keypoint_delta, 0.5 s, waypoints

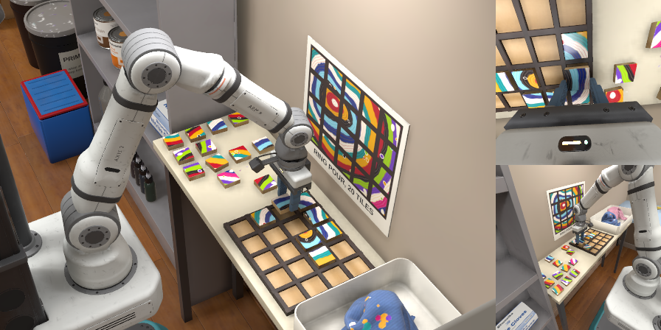R 91 1206 1195, -2 100 3, -48 -4 88, 43. Camera 2057, 0 68 74, 100 0 0

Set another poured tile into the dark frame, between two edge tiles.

R500516500496500507504500493
